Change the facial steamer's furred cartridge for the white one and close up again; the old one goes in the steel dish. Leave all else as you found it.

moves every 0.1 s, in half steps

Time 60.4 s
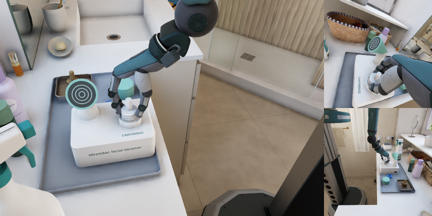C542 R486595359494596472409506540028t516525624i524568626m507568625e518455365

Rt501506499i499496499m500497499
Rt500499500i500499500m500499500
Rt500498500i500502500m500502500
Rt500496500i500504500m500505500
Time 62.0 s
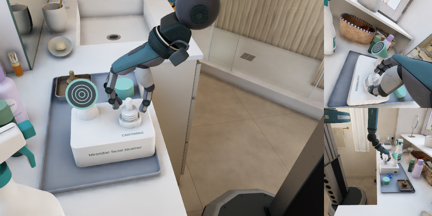C542 R487591359497599484403501524041t515519624i524575626m507575625e518451365

R502492496519474505500
R502492496519474505500
R502492496519476505500
R500494497516480505500
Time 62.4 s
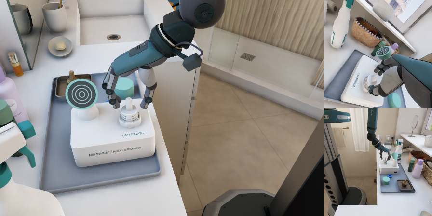C542 R487589359494600497400495504041t515519624i524575626m507575625e519450363

R502496499511486504500
R502498499
hold
hold
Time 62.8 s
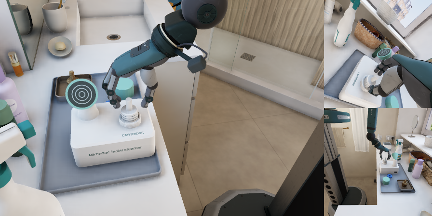C542 R487589359493600500400493500041t515519624i524575626m507575625e519450363

Rt500505500i500493500m500495500
hold
Rt500505500i500493499m500495500
Rt500504500i500493499m500495500
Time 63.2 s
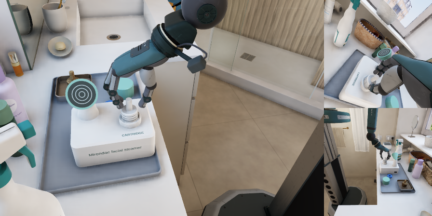C542 R487589359493600500400493500029t516524624i524567625m507569625e519450363

Rt500504500i500494500m500495500
Rt499504500m500495500
Rt499504500i500495500m500495500
Rt500504500i500494500m500495500
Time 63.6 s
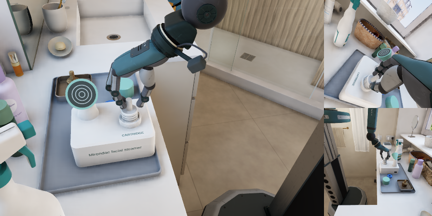C542 R487589359493600500400493500018t515529624i524561626m507563625e519450363

Rt500505500i500494500m500495500
Rt500505500i499500500m500495500
Rt500505500m500495500
Rt500505500m500499500
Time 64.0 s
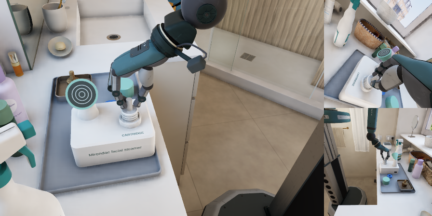C542 R487589359493600500400493500009t515534624i524560626m507558626e519450363

Rt500501499i500497499m500499499
Rt500504498i500495498m499497498
Rt501510496i499492497m499494497
Ri499493498
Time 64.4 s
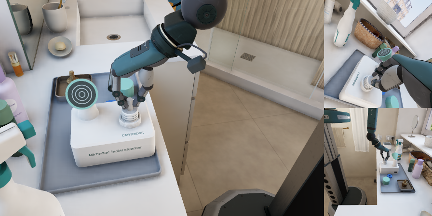C542 R487589359493600500400493500005t515537623i524557625m506556624e519450363

R500504500t501511497m500494498
R500516500
R500526500t501512496i498493498
R500530500t501513495i498492497m500494497
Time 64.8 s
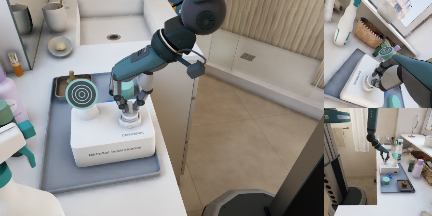C542 R487592359493600500400493500003t515538623i524557625m506556625e518453363

R499530498t502515494i498491497m499493497
R502530499
R500524500
Ri497490496
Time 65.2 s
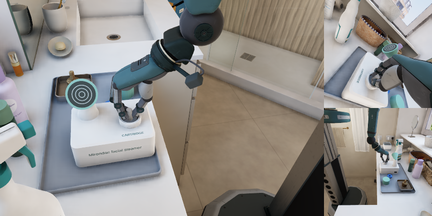C542 R487596358493600500400493500002t515539623i524557625m505555624e517458362

R500504500
R500498500
R500494500
hold
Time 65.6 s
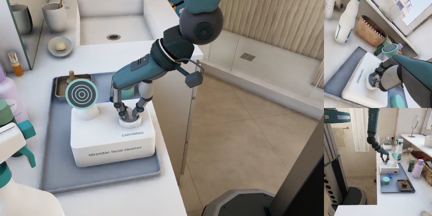C542 R487596358493600500400493500002t515539623i524557625m505555625e517457362

hold
hold
hold
R500494500t501515495i498488496
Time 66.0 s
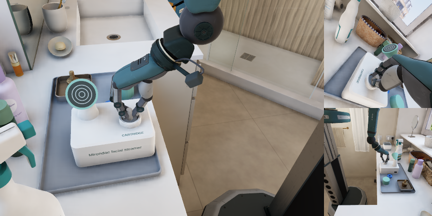C542 R487596358493600500400493500002t515539623i524557625m505555625e517457362

hold
hold
R500496500
hold
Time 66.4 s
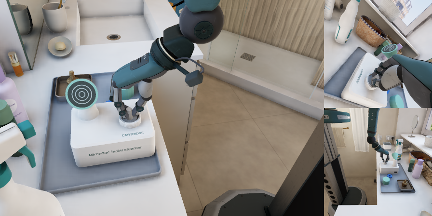C542 R487596358493600500400493500002t515539623i525557626m505555625e517457362

hold
Rt500507498i498494498m500496499
Rt500499500i500499500m500499500
Rt500498500i500502500m500502500
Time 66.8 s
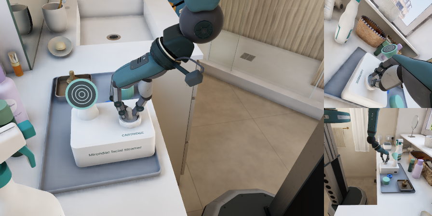C542 R487595358493600500400493500005t515537624i525558626m505555625e517457362

Rt500496500i500504500m500504500
Rt500490500i501511499m500512499
Rt500478500i500521499m500521499
Rt500477501i499522500m501523500
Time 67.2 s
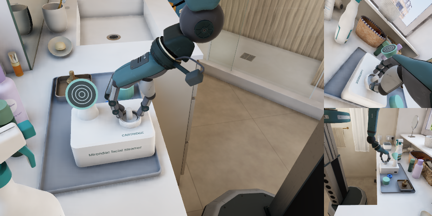C542 R487595358493600500400493500037t515522624i525574625m505572625e517456362

Ri499514500
Rt500493500
hold
hold
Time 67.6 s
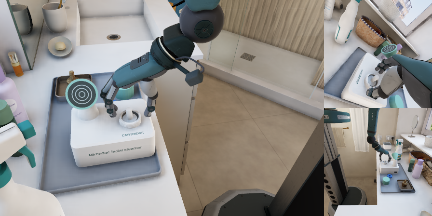C542 R487595358493600500400493500057t515511624i524583625m506583625e517456362

hold
hold
hold
R500488500
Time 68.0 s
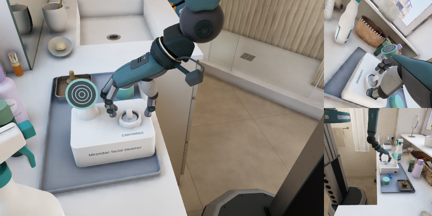C542 R487595358493600500400493500058t515511624i524583625m506583625e517456362

R500470500
R491460514499506498500
R479464539495516496500
R468482560490524497500
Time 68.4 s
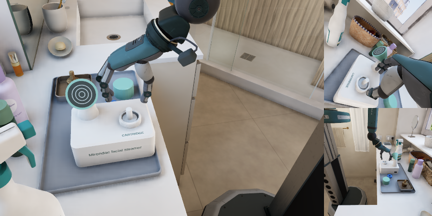C542 R484587364494600498400494508058t515511624i524583625m506583625e519449365

R457504573489530498500
R455520579488532497500
R456524584488532497500
R460536576489528498500
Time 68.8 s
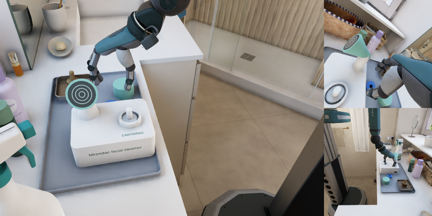C542 R474592380495599489405499532058t515511624i524583625m506583625e519452376

R469556561492522499500
R480562543496514501500
R491552522498508501500
R498534507
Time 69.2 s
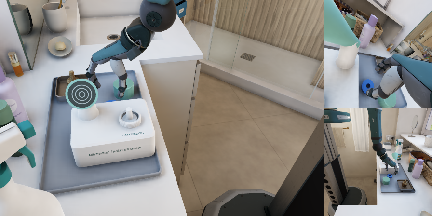C542 R470604387494599486409500541058t515511624i524583625m506583625e519465382

R502516503
hold
hold
hold
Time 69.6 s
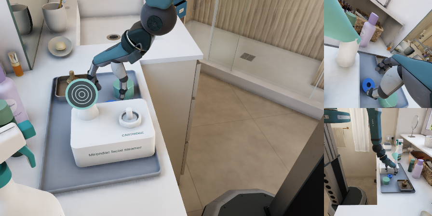C542 R470605387494599487409500541058t515511624i524583625m506583625e519467382

hold
hold
R500502500
hold
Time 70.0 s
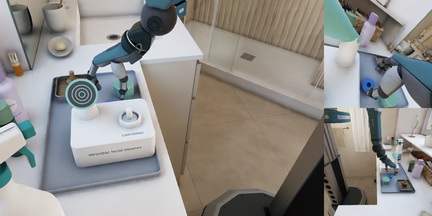C542 R470605387494599487409500541058t515511624i524583625m506583625e519467382

hold
hold
R503514498t500501500i499498500m500499500
R506528495
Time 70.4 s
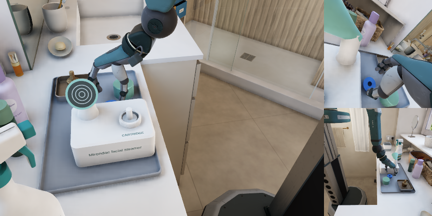C542 R471607387494599486409500541057t515511624i524583625m506583625e519469382

R505536496
R502538499500500500500
R500532500
R502522499
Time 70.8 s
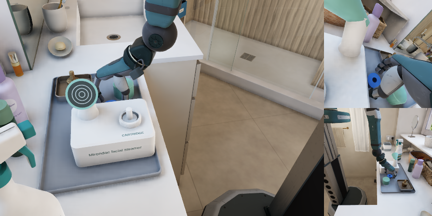C542 R471615387494599486409500541055t515512624i523582625m506583625e519476382

R502512499
hold
hold
hold
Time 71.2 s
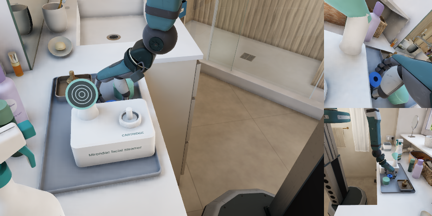C542 R471616387494599486409500541055t515512624i523582625m506583625e519478382

Rt500512500i500488500m500488500
hold
Rt500511500i500488500m500488500
Rt501500500i500499500m500501500
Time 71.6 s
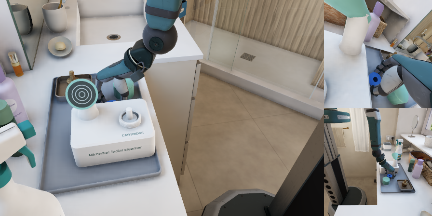C542 R471616387494599486409500541039t515518625i524572626m506572626e519478382

Rt501507499i500497499m500499499
Rt501513497i499495498m500497498
R500490500t501515497i499493498m500495498
R500470500t501515497i499491498m500493498
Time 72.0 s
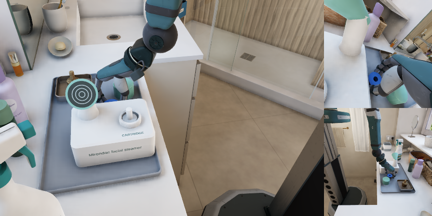C542 R471614387494599486409500541038t515520624i524573625m506573625e519477382

R502446496500498500500i499490498
R508424487
R513412475500496500500
R518406464500492500500
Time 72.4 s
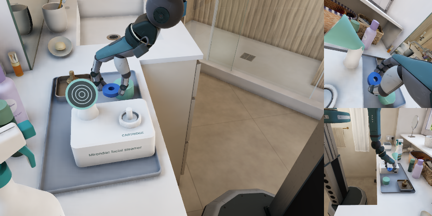C542 R473597383494599486408499538038t515520624i524573625m506573625e519461380

R525418451500490500500
R532436436499488498500
R538464424499484498500
R541494419500482500500
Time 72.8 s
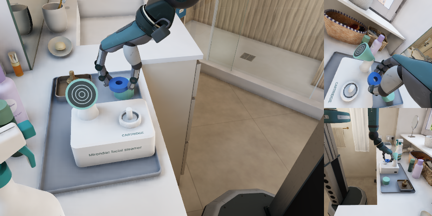C542 R481585369495599486404499529038t515520624i524573625m506573625e520446372

R536510425500482500500
R528514444499486498500
R516510465499492498500
hold
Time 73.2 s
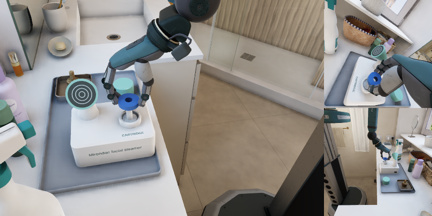C542 R486588359497599486402500520038t515520624i524573625m506573625e519448364

hold
hold
R500512497
R500526497
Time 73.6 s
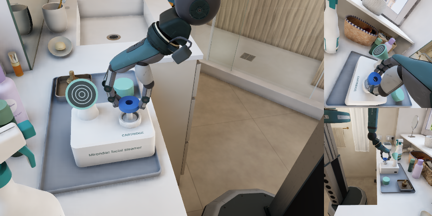C542 R487590358497599486402500520038t515520624i524573625m506573625e519449364

R499532498
R500530500
R500524500
R501518502
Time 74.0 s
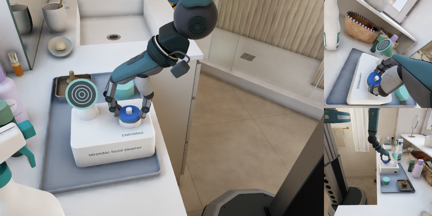C542 R486596358497599486402500520038t515520624i524572625m506573625e518456364

R500510500
R500506500
hold
hold
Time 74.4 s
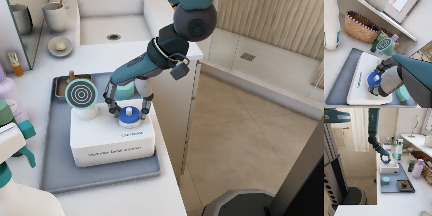C542 R486596358497599486402500520038t515520624i524572625m506573625e517457364

hold
Rt502511498i499493499m500495499
Rt500504500i500498500m500498500
Rt500499500i500501500m500501500
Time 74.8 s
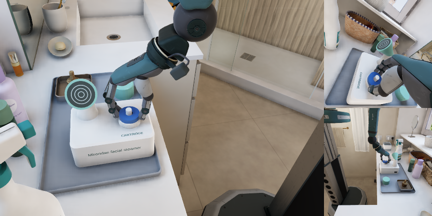C542 R486596358497599486402500520039t515519624i524573625m506573625e517457364

Rt500497500i500503500m500503500
Rt500495500i500505500m500505500
Rt500484500i500518500m500518500
Rt500485500
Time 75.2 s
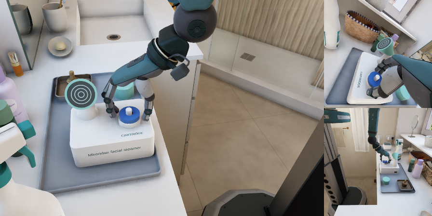C542 R486597358497599486402500520063t515508625i524586626m507586625e517457364

Rm500511500
Ri500503500m500503500
hold
hold
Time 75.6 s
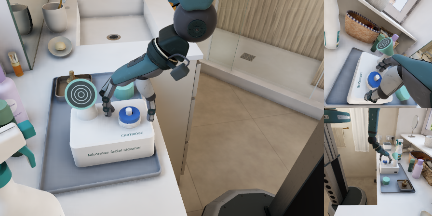C542 R486597358497599486402500520075t515501624i524592626m507592625e517457364

hold
R500496500
R500480500
R501466504
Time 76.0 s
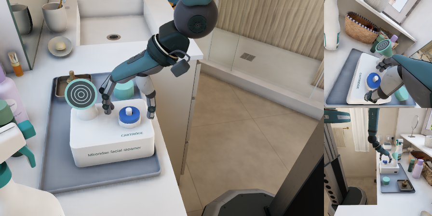C542 R486594358497599486402500520075t515501624i524592626m507592625e518455364

R497462525502502503500
R490468550506504505500
R488488570510504507500
R486510584512506509500
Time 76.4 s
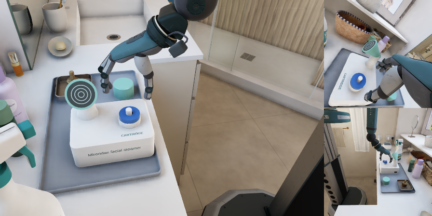C542 R484589370492599491403494523075t515501624i524592626m507592625e519450370

R485520589514506509500
R485520589514506509500
R485518589514506509500
R487520588516506508500
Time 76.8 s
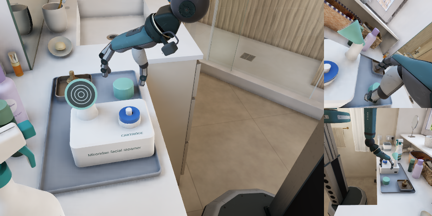C542 R480594390485599502405485526075t515501624i524592626m507592625e520457382

R487522585516504508500
R488522577515504506500
R493528550
R498532524504502502500
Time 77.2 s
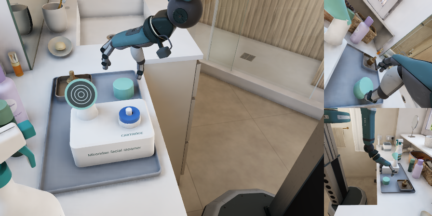C542 R478599403482598511406480527075t515501624i524592626m507592625e521464391

R499520508
hold
hold
R503518500t500504500i500496500m500496500
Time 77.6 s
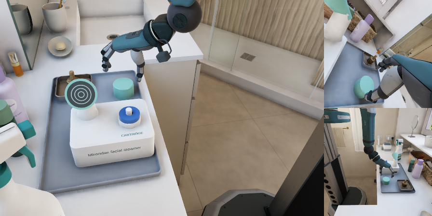C542 R478601404482598511406479527075t515501624i524592626m507592625e522467392

R503534500
R501542502t500501500i500501500m500499500
R500544500t500506500i499499500m500497500
R502538499t501500500i500501500m500499500
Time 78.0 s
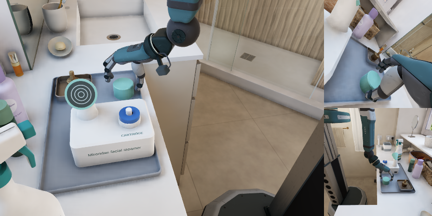C542 R478611404482598511406479528067t515506624i524590626m507588625e522476392

R502528499t500505500i500498500m500497500
R500514500t500499500m500501500
hold
R500500500
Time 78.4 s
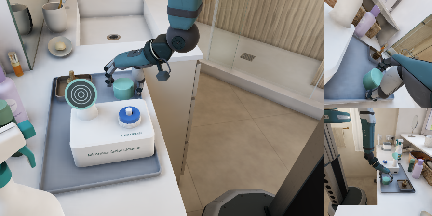C542 R478614404482598511406479528067t515507624i524588626m507588625e522480392

hold
Rt500505500i500496500m500494500
Rt500511500i500489500m500488500
Rt500511500m500488500
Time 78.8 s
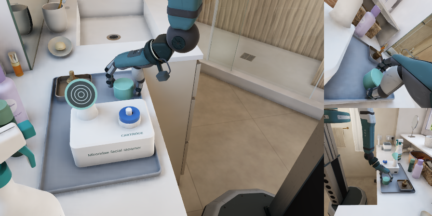C542 R478614404482598511406479527054t515512625i524581626m507581625e522480392

Rt500505500i500489500m500497500
Ri500501499
Rt501511499i499499499m500496499
R500498500t501517498i499497499m500493498
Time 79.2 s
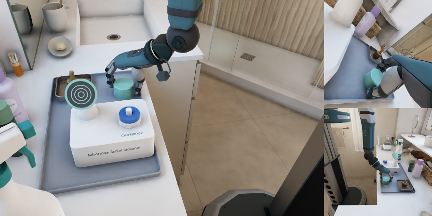C542 R478614404482598511406479528053t515513625i524581625m507581625e522480392

R500482500t501515498i499494500
R500462497t501517498i499492500m500490498
R505446476500496500500i499492499
R510438450500490500500
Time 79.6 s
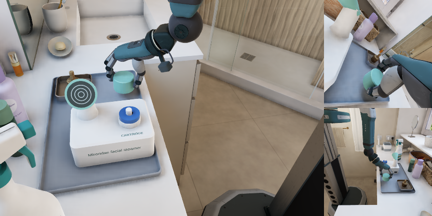C542 R479604400481598511405479525051t515513625i524580625m507580625e521472391

R512442430500486500500
R515450418500482500500
R516454412500480500500
R518456411500480500500
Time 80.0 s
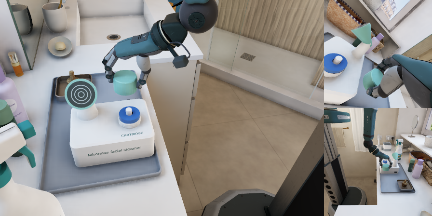C542 R482593383480598509403479512051t515513625i524579625m507580625e519460381

R518456411500480500500
R515454411500480500500
R516460412499480498500
R514472419499482498500
